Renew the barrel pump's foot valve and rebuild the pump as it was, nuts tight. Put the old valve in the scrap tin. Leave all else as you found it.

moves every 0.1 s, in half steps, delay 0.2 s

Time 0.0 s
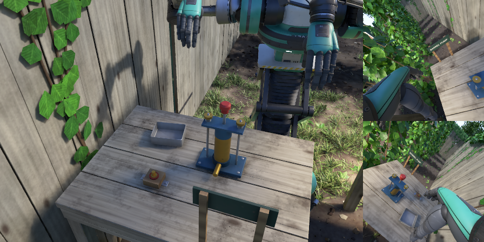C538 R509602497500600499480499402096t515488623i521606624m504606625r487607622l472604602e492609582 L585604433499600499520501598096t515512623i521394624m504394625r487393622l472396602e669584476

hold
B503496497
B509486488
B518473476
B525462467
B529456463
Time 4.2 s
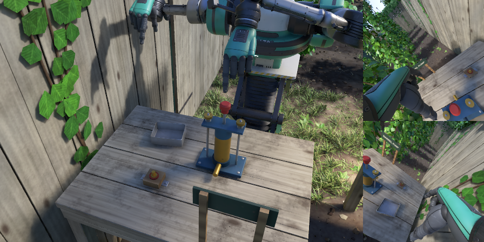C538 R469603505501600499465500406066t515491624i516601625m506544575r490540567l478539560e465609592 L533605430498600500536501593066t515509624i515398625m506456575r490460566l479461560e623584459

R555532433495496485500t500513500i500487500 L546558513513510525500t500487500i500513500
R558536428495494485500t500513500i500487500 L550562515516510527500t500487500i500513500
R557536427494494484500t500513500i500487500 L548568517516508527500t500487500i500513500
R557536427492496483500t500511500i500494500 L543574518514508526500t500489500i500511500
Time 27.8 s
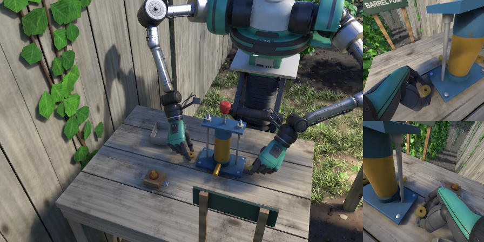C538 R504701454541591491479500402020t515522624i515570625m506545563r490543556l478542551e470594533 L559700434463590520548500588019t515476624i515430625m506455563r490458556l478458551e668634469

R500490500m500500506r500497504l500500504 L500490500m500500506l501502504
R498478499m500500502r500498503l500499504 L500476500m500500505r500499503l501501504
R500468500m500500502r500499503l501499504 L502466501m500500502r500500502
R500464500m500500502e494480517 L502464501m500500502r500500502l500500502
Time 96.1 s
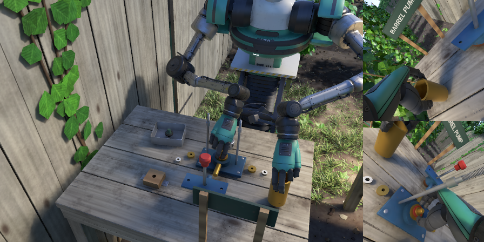C538 R531689445482598507465500406030t515524624i523570625m506569625r490541564l478540558e494653530 L572678400518598494535500594049t515487624i524422626m507423625r489457556l478459551e651613457

R518470550e488496511
R527486572l500499501e489508524
R531502584e494516532
R531514584e494518534
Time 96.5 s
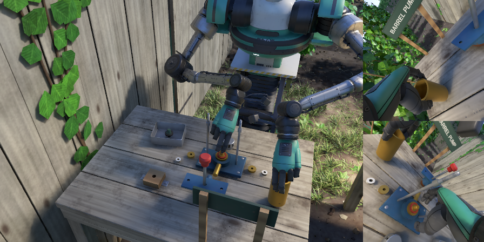C538 R533682450482598506465500406056t514511624i524583625m506583625r490541566l479540559e492651531 L572678400518598494535500594049t515487624i524422626m507423625r489457556l478459551e651613457

R524524566
R514536538
R505536515
R502526504
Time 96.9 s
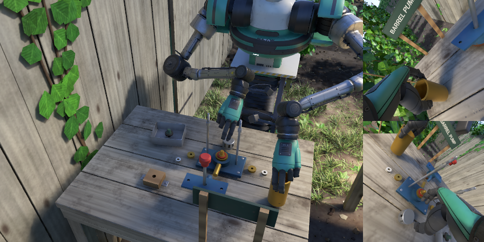C538 R539684467482598506465500406057t515510624i524583625m506583625r490541566l478539560e491655539 L572678400518598494535500594049t515487624i524422626m507423625r489457556l478459551e651613457

R502514501
hold
hold
hold
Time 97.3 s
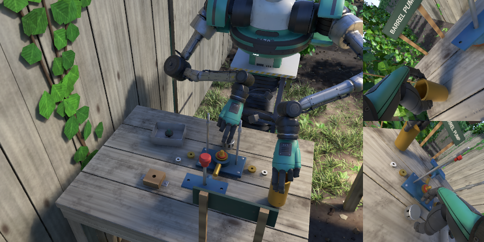C538 R540690468482598507465500406057t515510624i524583625m506583625r490541566l478539560e491656541 L572678400518598494535500594049t515487624i524422626m507423625r489457556l478459551e651613457

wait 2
R502512501
R502526501
R502534501
R500532500
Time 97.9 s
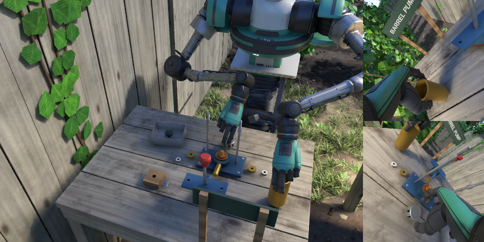C538 R540693468482598507465500406057t515510624i524583625m506583625r490541566l478539560e492657542 L572678400518598494535500594049t515487624i524422626m507423625r489457556l478459551e651613457

R501524503
R501516503
R499506502500502500500
hold
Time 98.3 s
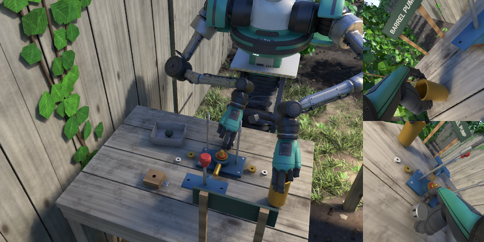C538 R540698468482598507465500406057t515510624i524583625m506583625r490541566l478539560e492658543 L572678400518598494535500594049t515487624i524422626m507423625r489457556l478459551e651613457

hold
Rt500503500i500497500m500497500
Rt500506500i500495500m500495500
Ri500495500
Rt500505500i500495500m500495500
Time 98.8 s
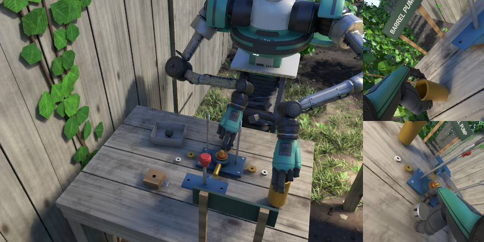C538 R540699468482598507464500407056t515511624i524582625m506583625r490541566l478539560e492658543 L572678400518598494535500594049t515487624i524422626m507423625r489457556l478459551e651613457

R502500501t500504500i500495500m500495500
Rt500504500i500496500m500495500
Rt500504500i500496500m500495500
Rt500499500i500501500m500495500
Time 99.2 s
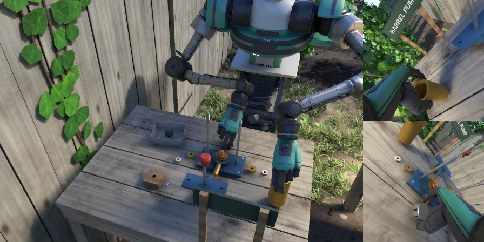C538 R540699468482598507464500407043t515517624i524576625m506576625r490541566l478539560e492658543 L572678400518598494535500594049t515487624i524422626m507423625r489457556l478459551e651613457

Rt501503500i500499500m500499500
Rt501511498i500495499m500497498r500500498l500501498
Rt502520496i499491499m500494498r500500497l501500497
Rt501517497m500493498l501501497
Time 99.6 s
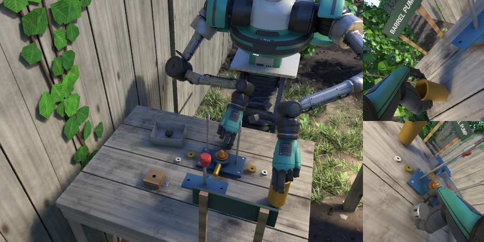C538 R540699468482598507464500407040t515518625i524574625m506573625r490541566l478539560e492658543 L572678400518598494535500594049t515487624i524422626m507423625r489457556l478459551e651613457

R499498502t501517496i499490498m500492498r500500497l501501497
Rr500500497
Rm500492498r500500497l500500498
Rr500500497l500500498
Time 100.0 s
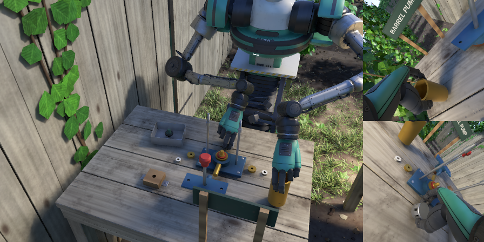C538 R540699468482598507464500407037t515521624i524573625m506572625r490541562l479540555e492658543 L572678400518598494535500594049t515487624i524422626m507423625r489457556l478459551e651613457

hold
R502496501r500501497l500501498
R502482501
R500462500
R500438500t501518496m500491497r500501498l500501498e493484481
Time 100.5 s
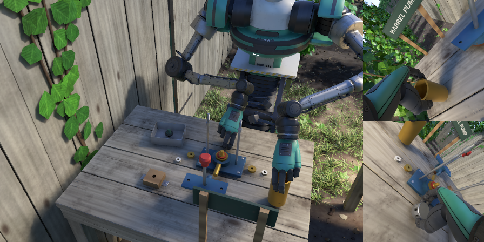C538 R540699468482598507464500407036t515521624i525573625m506572625r490541558l479541553e492658543 L572678400518598494535500594049t515487624i524422626m507423625r489457556l478459551e651613457

R498420496t501519496i498490498m500490497
R489424474
R479442448r499501499
R470468428
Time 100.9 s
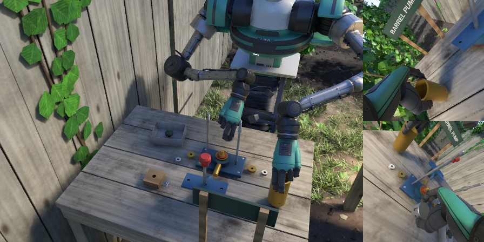C538 R540685467482598507464500407036t515521624i525573625m505572625r490542556l478542551e491656540 L572678400518598494535500594049t515487624i524422626m507423625r489457556l478459551e651613457

R470490421
R474500433
R479502448e501486479
R487500468
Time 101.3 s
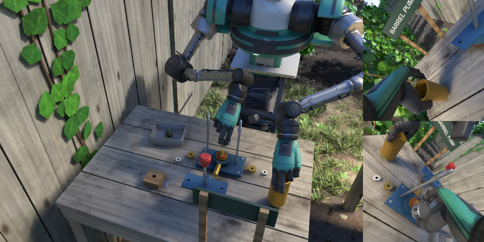C538 R534680452482598508464501407036t515521624i524572625m505572625r490543556l478542551e493652532 L572678400518598494535500594049t515487624i524422626m507423625r489457556l478459551e651613457

R492498483
R495498492
hold
hold
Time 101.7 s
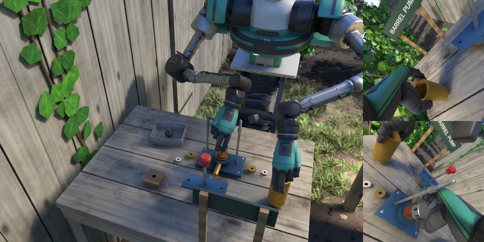C538 R531680445482598507464501407036t515521624i524572625m505572625r490543556l478542551e494650528 L572678400518598494535500594049t515487624i524422626m507423625r489457556l478459551e651613457

hold
Lt503464491i498518496m498517495
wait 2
R503504502
R505512503
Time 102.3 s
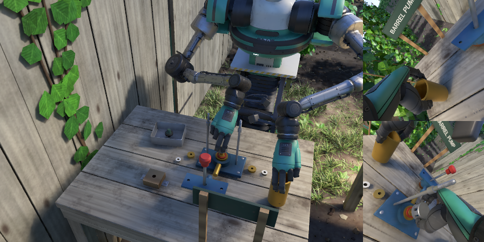C538 R531680445482598507464500407036t515521624i524572625m505572625r490543556l478542551e494650528 L572678400518598494535500594049t515487624i524422626m505423625r489457556l478459551e651613457

R502516504
R501518503
R501522503
R501524503
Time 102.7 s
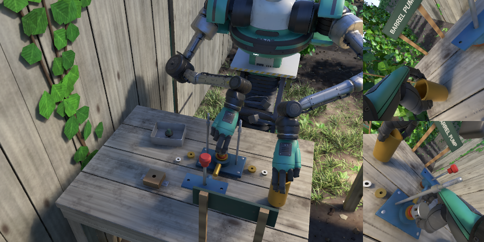C538 R531683445482598507464500407036t515521624i524572625m505572625r490543556l478542551e494651529 L572678400518598494535500594049t515487624i524422626m505423625r489457556l478459551e651613457

R499520502
R500514500 Lt501464491m501517495
hold
R501500503
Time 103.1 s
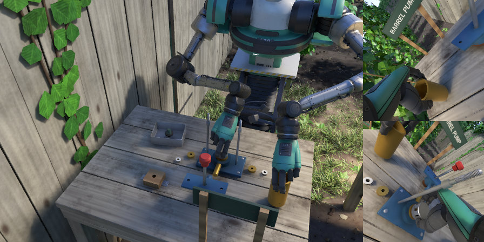C538 R531688445482598507464500407036t515521624i524572625m505572625r490543556l478542551e494652530 L572678400518598494535500594049t515487624i524422626m505423625r489457556l478459551e651613457

hold
hold
Rt501515497i498492499m501493498
R502500501t500505499i499497499m500498499
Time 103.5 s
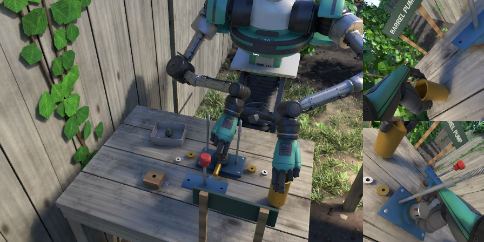C538 R531689445482598507464500407036t515521624i524572625m505572625r490543556l478542551e494652530 L572678400518598494535500594049t514487624i524423626m507423625r489457556l478459551e651613457

Rt500499500i500501500m500501500
Rt500499500i500501500m500501500
Rt500499500i500502500m500502500
Rt500498500i500502500m500502500
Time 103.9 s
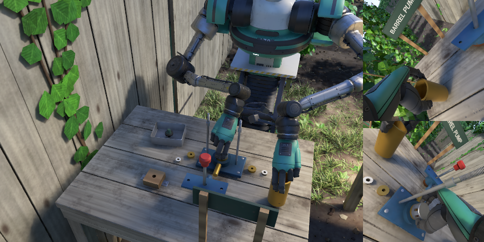C538 R531689445482598507464500407039t514519624i524574625m505573625r490543556l478542551e495652530 L572678400518598494535500594049t514487624i524423626m507423625r489457556l478459551e651613457

Rt500495500i500506500m500506500r500499501l500499501
Rt501492500i500509500m501510500r500499502
Ri499507500m501508500r500498506l501498505
R499498502m501504500r500499505l501499504
